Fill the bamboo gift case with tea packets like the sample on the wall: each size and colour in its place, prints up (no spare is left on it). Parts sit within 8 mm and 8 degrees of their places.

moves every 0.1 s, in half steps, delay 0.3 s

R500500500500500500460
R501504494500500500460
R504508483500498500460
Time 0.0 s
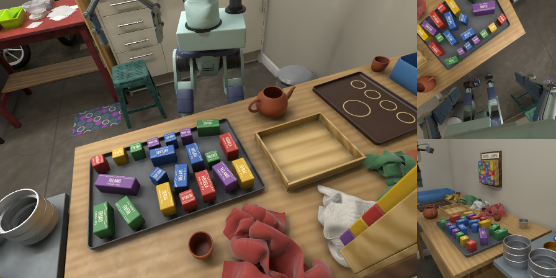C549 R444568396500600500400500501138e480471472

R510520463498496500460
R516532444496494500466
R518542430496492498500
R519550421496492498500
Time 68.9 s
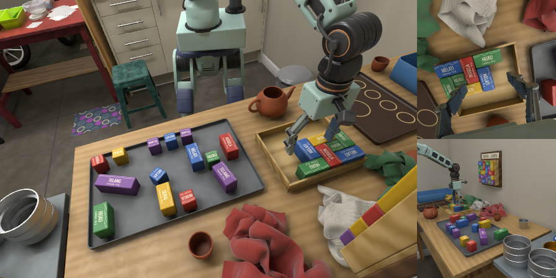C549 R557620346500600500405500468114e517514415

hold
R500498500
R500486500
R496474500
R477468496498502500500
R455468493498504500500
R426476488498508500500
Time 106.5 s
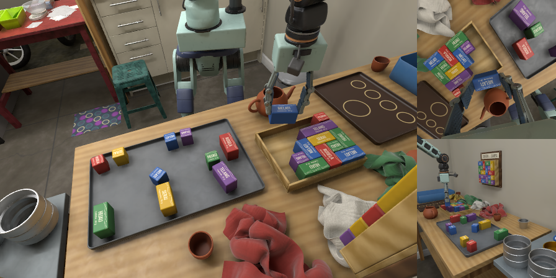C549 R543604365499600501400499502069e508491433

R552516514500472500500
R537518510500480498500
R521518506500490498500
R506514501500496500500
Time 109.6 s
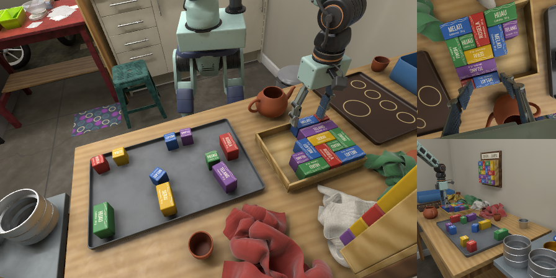C549 R562619371501600499405500468076e518499428

R418480455498500500500e451490489
R408490448
R404496448498500498500
R403498446
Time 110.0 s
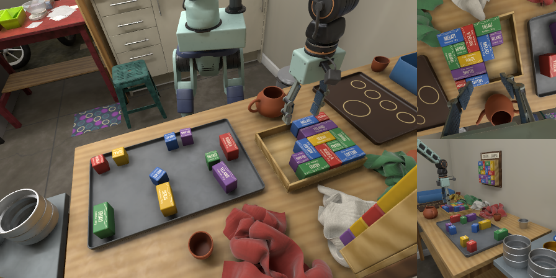C549 R553612366501600498405500468076e513496429

R403500446498502500500
R403500446496502500500
R404500448
R401500447496500500500
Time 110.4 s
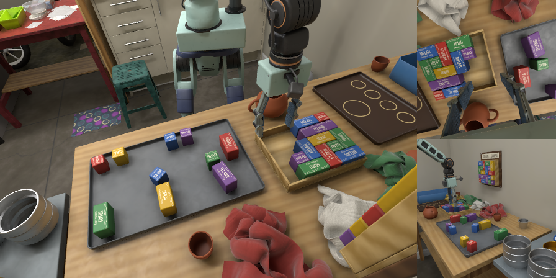C549 R532611354502600497405501468076e502495426

R403502446
R406500448
R405500446496500500500
R403500446
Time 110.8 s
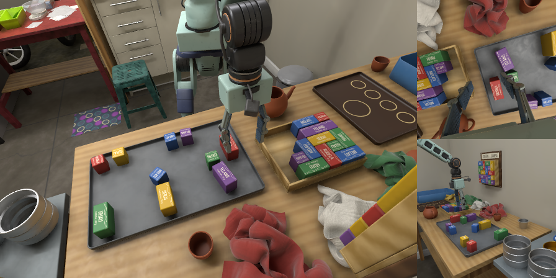C549 R511611342502600495405500468076e492498422

R403500446496500500500
R406502448
R404500448496500500500
R408502450
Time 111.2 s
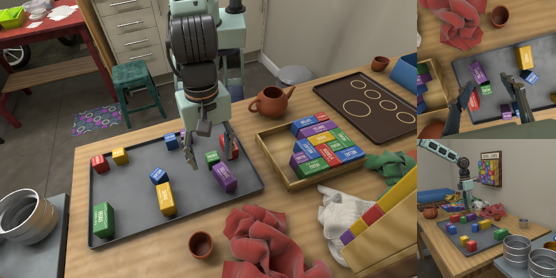C549 R490611331502600493405500468076e483504416

R420502455496500498500
R440504467
R461502478
R483502488
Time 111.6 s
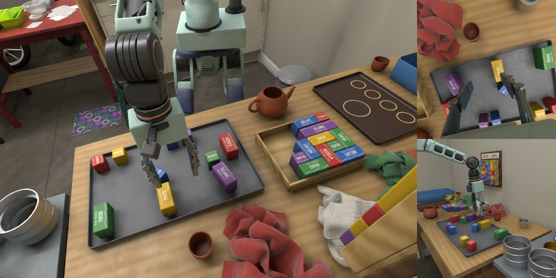C549 R469611320503600491405500468076e474514411

R493502495
R498500498
hold
hold
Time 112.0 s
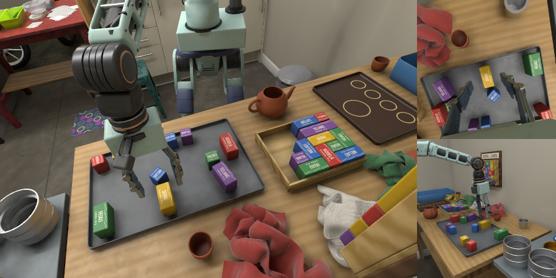C549 R462612316503599490405500468076e469522408

hold
R500504500500500500468
R502510500
R502518500
R502524500
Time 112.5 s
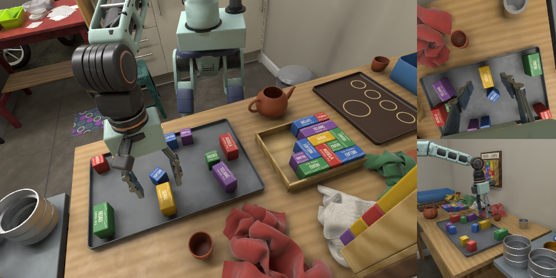C549 R462612316503599490405500468076e469522407

R502528500
R502528500
R500526500498502500500
R500524500
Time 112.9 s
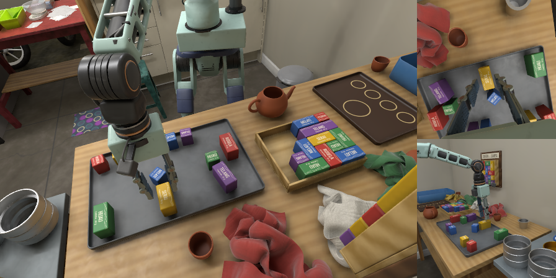C549 R462616316503599490405500468044e469523407

R500520500500500500500
R500514500
hold
hold
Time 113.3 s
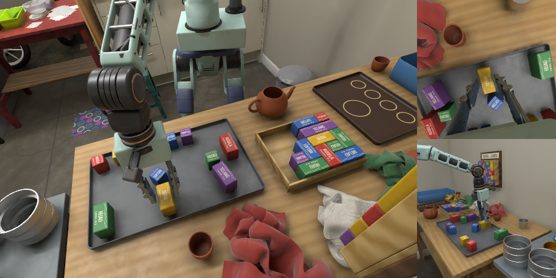C549 R462622316503599490405499469044e469525406

hold
hold
R500500500500500500487
hold
hold
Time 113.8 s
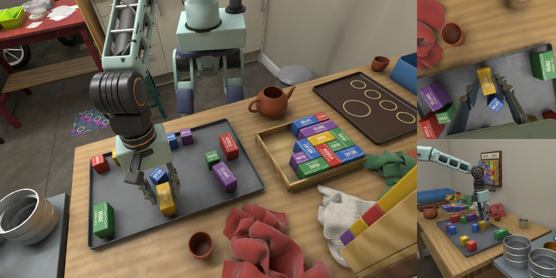C549 R462623316503599490405500469044e469526406

hold
R500498500
R500488500500500500496
R500472500
R500450500
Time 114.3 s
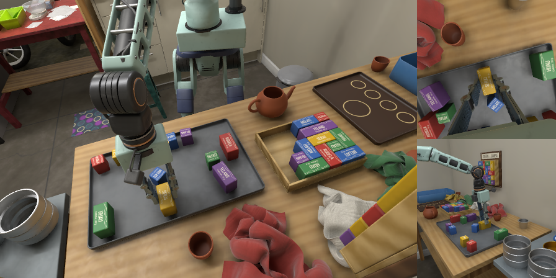C549 R462623316503599490405500469034e469526406

R504432500
R527430505
R554442512
R576458516
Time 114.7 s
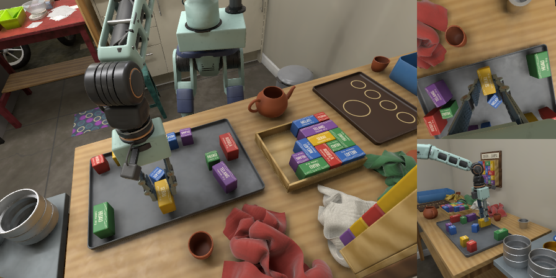C549 R462617316503599490405499469034e469523407

R589476518
R597488519
R599496521
R599498521
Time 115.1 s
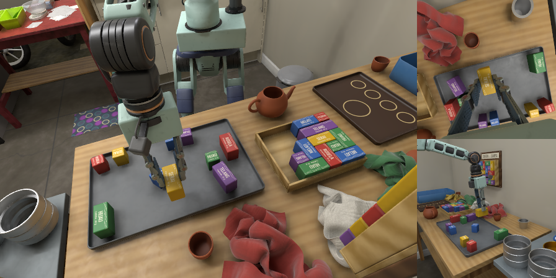C549 R472604318503599489405499469034e475514410

R599500521
R601500521
R599500521500498498500
R597500519
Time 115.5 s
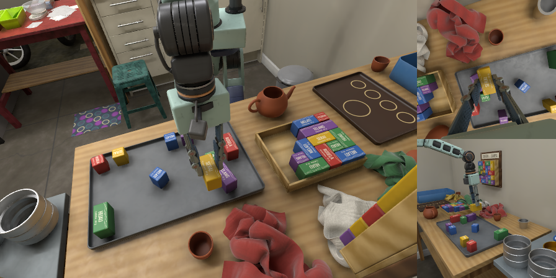C549 R494603322502599489405499469034e485508413

R599502521
R599506521
R595510520
R582514515
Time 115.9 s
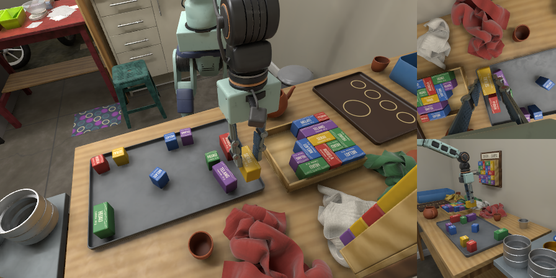C549 R516603327503599489405500468034e494506415

R564520513500500498500
R537522508
R514518502
R504510502
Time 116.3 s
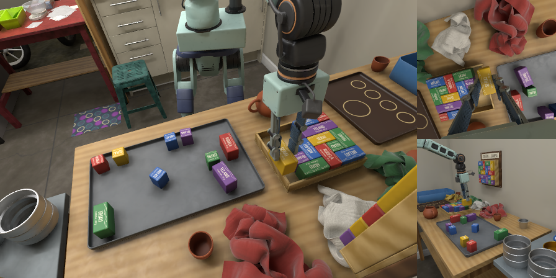C549 R536605331503599489405499468034e505507416

R502504502
hold
hold
hold
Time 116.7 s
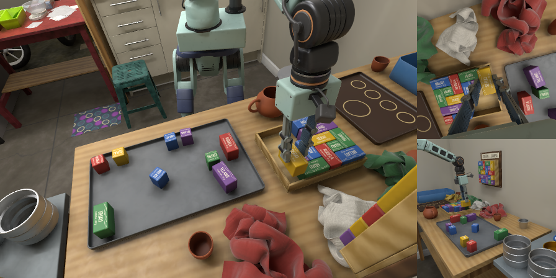C549 R541609332504599489405500468034e507509415

R500508500
R500518502502502502500
R500524502
R500524500
R500526500
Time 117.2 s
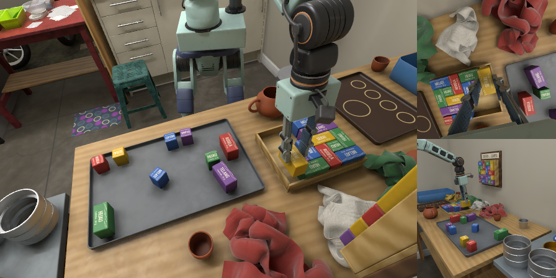C549 R542610332504599490405500468034e507509415

R502528500
R504526498
R503520494
R502512496
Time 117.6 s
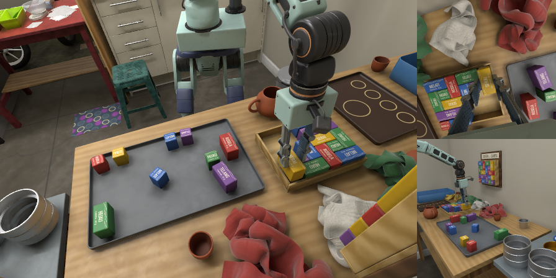C549 R542616332503599490405500469034e508512414

R500506498498500500500
hold
hold
R500500498500500500510
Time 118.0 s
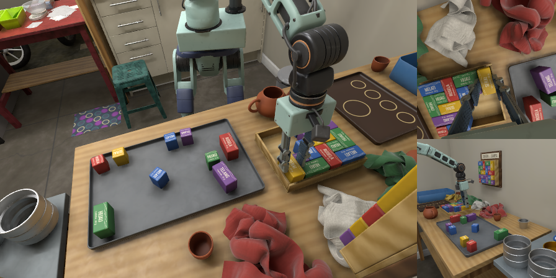C549 R542619331503599491405500469034e509515412

hold
hold
hold
hold
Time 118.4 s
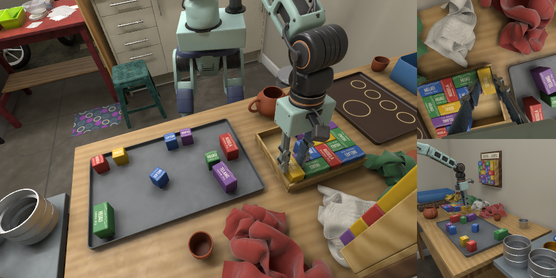C549 R542619331503599490405500469038e509515412

R500490500
R498478500
R486468500500498500500
R468466500502496500500
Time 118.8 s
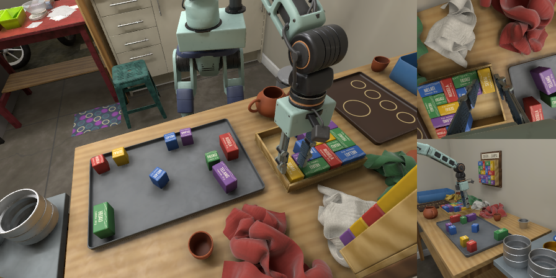C549 R542619331503599490405500469044e509515412

R441474499504492502500
R419484497506488503500
R407492494506486503500
R405498495506486503500
